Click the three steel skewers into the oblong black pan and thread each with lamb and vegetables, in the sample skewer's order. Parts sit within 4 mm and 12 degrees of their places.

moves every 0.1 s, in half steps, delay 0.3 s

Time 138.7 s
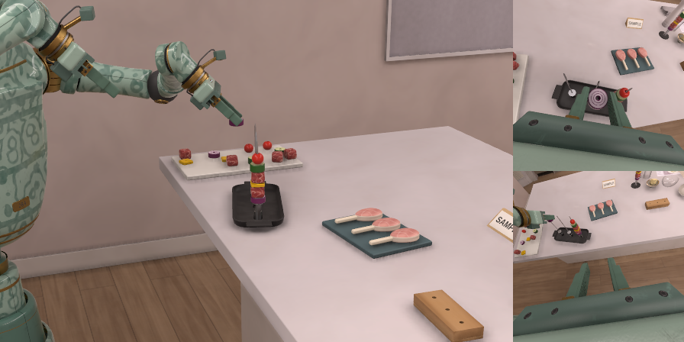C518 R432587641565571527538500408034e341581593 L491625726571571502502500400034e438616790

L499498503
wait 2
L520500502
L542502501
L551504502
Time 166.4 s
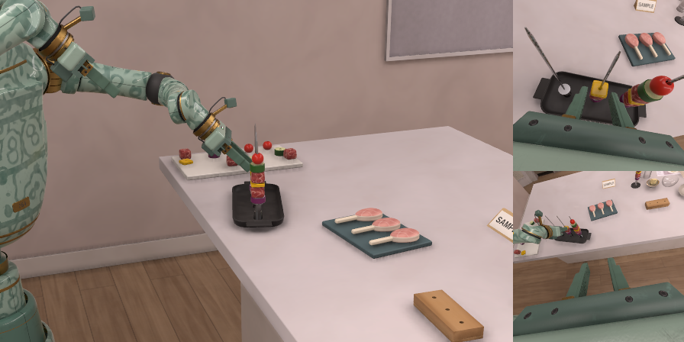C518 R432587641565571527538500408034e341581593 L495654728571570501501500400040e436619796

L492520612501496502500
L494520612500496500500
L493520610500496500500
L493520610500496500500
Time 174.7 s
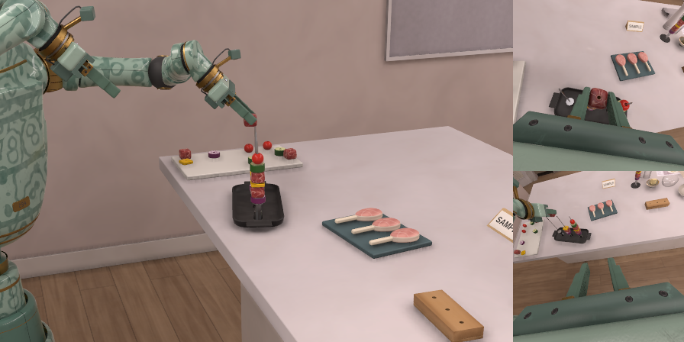C518 R432587641565571527538500408034e341581593 L501625727571571502502500400031e439607791

L500540500
L498556501
L498578501
L500590500
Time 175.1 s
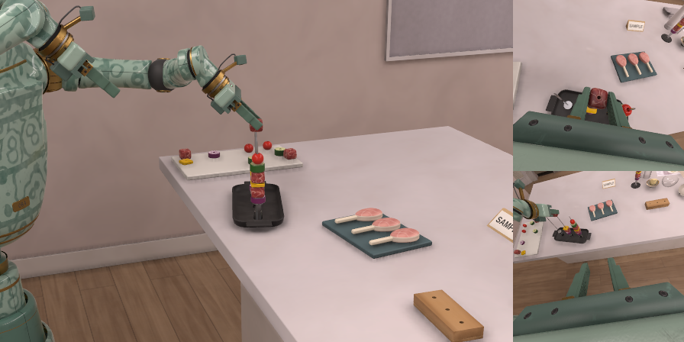C518 R432587641565571527538500408034e341581593 L504629727571571502502500400031e439609791

L501582502
L498564501
L498536501
hold
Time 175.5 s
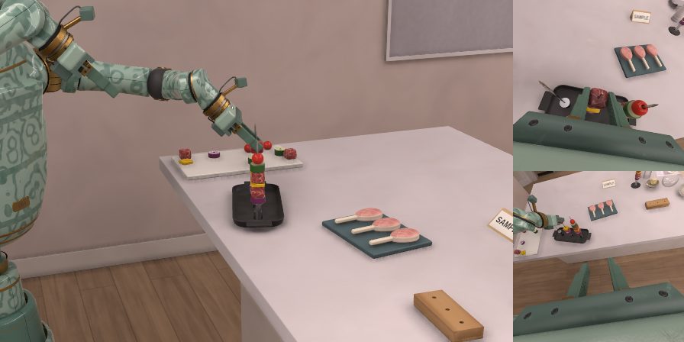C518 R432587641565571527538500408034e341581593 L504645727571571502502500400031e437616792

L498500501
hold
L500498500500500500512
hold
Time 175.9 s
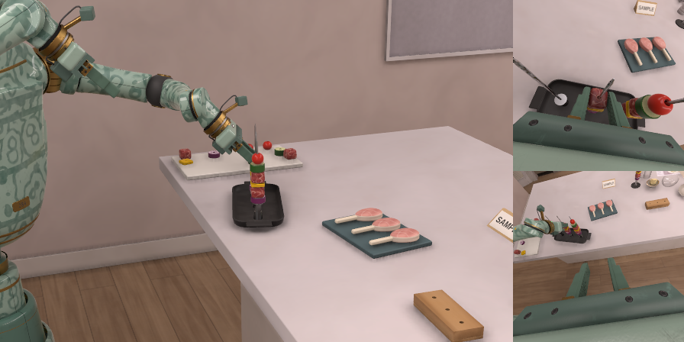C518 R432587641565571527538500408034e341581593 L504654727571571501502500400031e436620792

hold
hold
L494498501
L477492501
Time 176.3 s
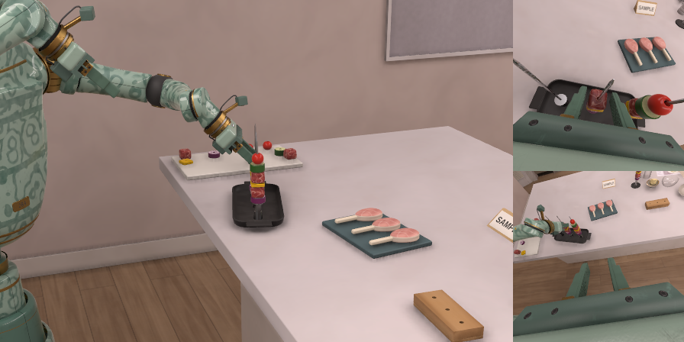C518 R432587641565571527538500408034e341581593 L504654727571571501502500400043e436620792

L454486500
L426476502
L413474512
L437486545
L472504580
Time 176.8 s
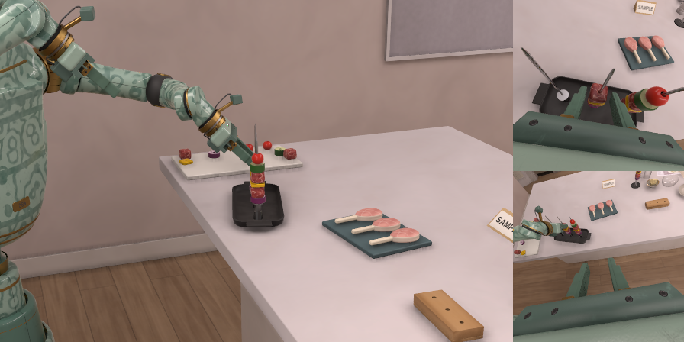C518 R432587641565571527538500408034e341581593 L499652727571571501502500400043e436619794

L501518602
L516522607
L520524607
L522524606
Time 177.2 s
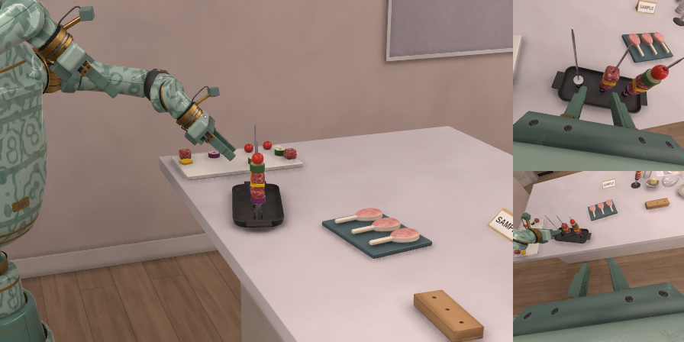C518 R432587641565571527538500408034e341581593 L486650736571570501502500400043e432618805

L522522606
L522522606
L520522607
L520524607
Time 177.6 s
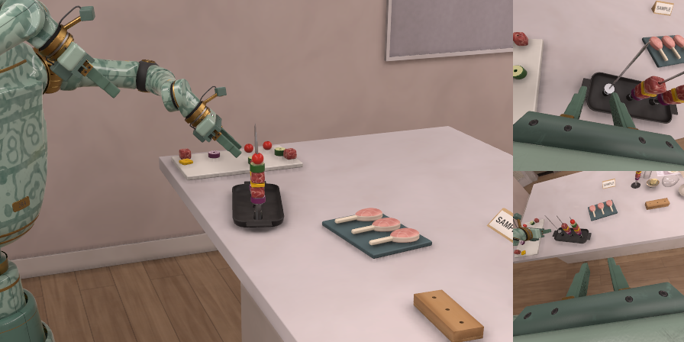C518 R432587641565571527538500408034e341581593 L490655758571571501502500400043e422614823

L521524604
L521524604
L521526602
L519530599
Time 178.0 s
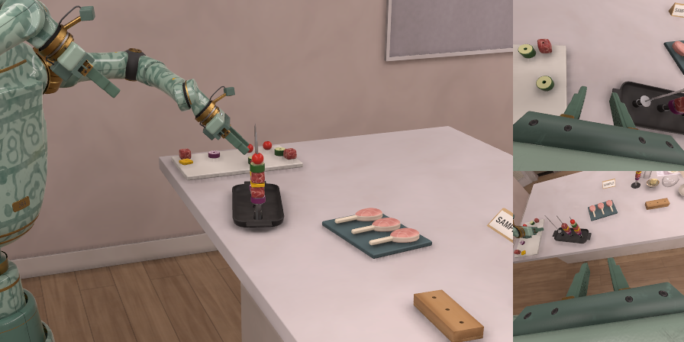C518 R432587641565571527538500408034e341581593 L495660780571571501502500400043e411608834

L516528581
L510522559
L505512531
hold
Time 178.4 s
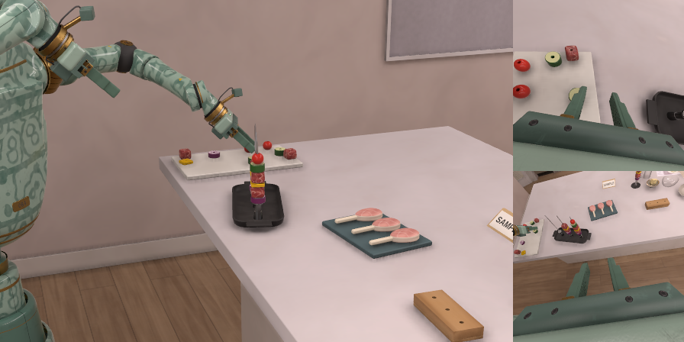C518 R432587641565571527538500408034e341581593 L500666802571571501501500400043e404604839

hold
hold
hold
hold
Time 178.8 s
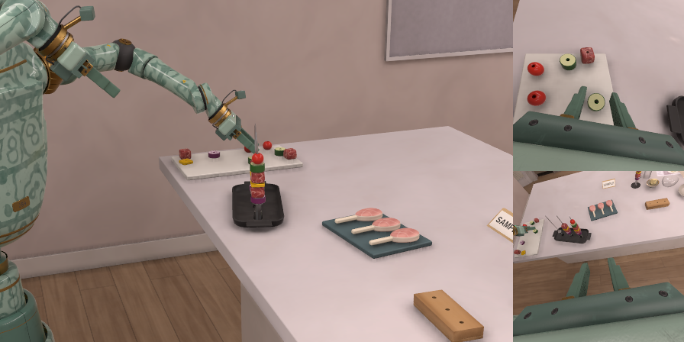C518 R432587641565571527538500408034e341581593 L501669810571571501502500400043e403603840

L499500498
hold
L499500498
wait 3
L500504500
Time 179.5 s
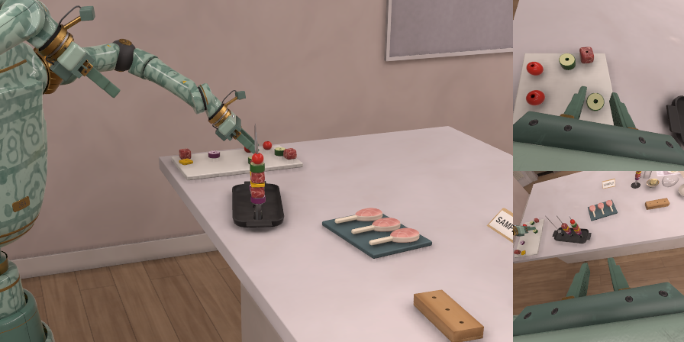C518 R432587641565571527538500408034e341581593 L501669809571571501502500400043e403603840

L500508500
L498510501
L498508501
L498510501
L500510500
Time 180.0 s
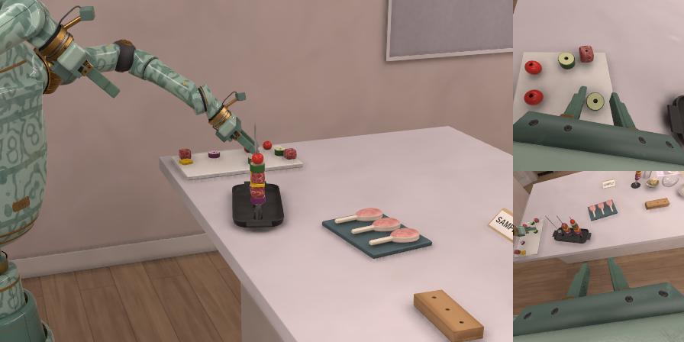C518 R432587641565571527538500408034e341581593 L501670809571571501502500400043e403604840

L500510500
L500510500
L498508501
L498508501
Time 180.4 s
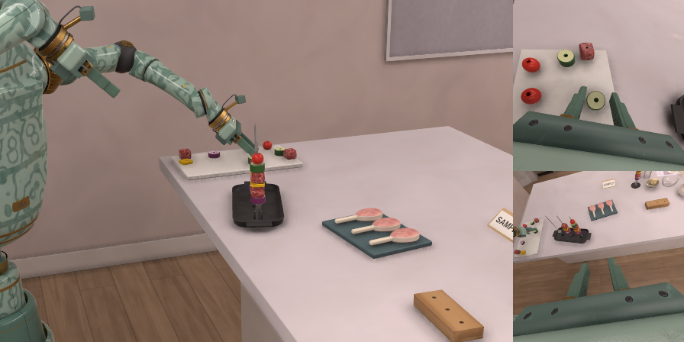C518 R432587641565571527538500408034e341581593 L501672809571571501502500400043e404604840

L500510500
L499510498
L500510500
L498508501
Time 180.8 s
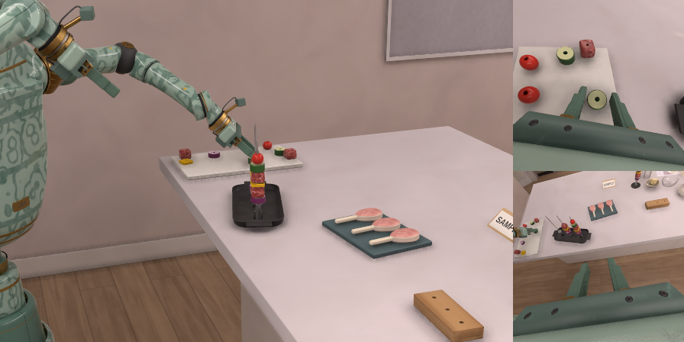C518 R432587641565571527538500408034e341581593 L501674810571571501502500400043e404605839

L498504501
hold
hold
L500498500500498500497
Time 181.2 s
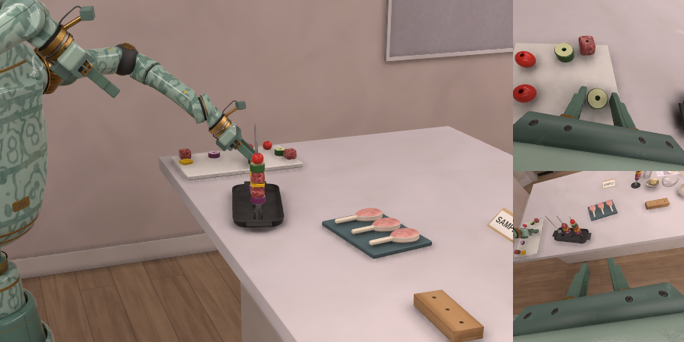C518 R432587641565571527538500408034e341581593 L501677809571571501502500400043e405606839

L500498500500498500496
hold
L500500500500502500497
hold
L498500501500500500497
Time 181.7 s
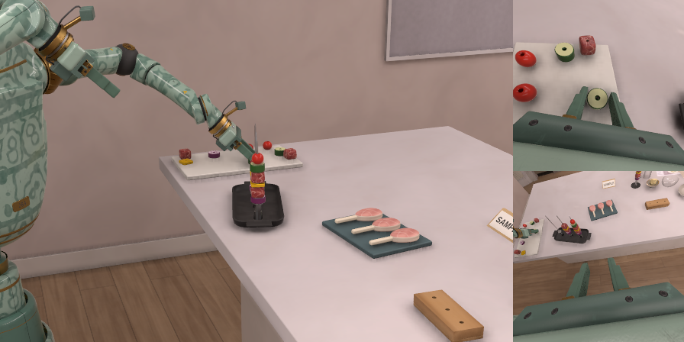C518 R432587641565571527538500408034e341581593 L501677809570571502502500400039e405606839

hold
L498498501500500500497
hold
hold
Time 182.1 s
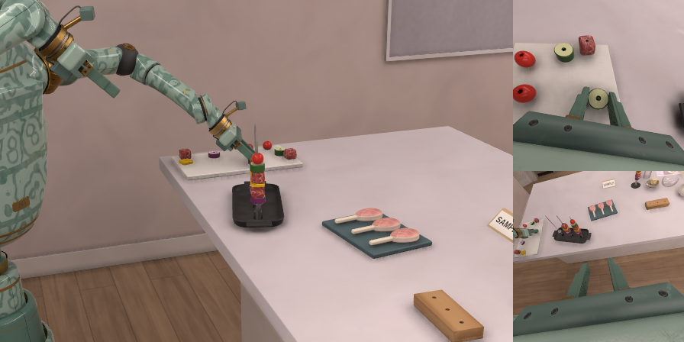C518 R432587641565571527538500408034e341581593 L501677809570571501502500400033e405606839

L499486498
L499464498
L498438490
L496416476
